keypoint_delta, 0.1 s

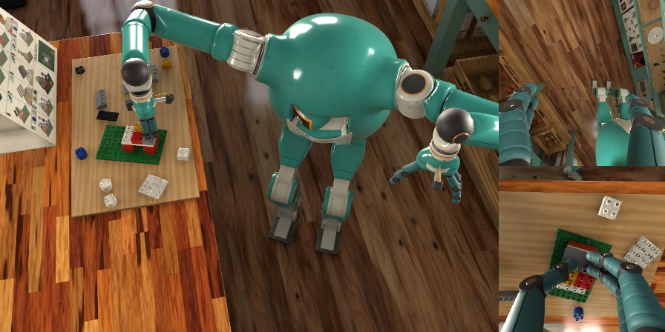R -305 1262 986, -1 100 0, 24 0 -97, 13, tips 0 -16 144, 12 15 146, -12 14 146. L 402 1126 696, 0 100 -1, -96 0 29, 126, tips 0 75 145, 12 -74 147, -12 -74 147. Base. Camera 2158, -1 83 56, 100 1 0

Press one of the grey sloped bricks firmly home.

R500511500505500489499500511t500508498i500493499m500495498 L499500499500500501500499501 B500500500
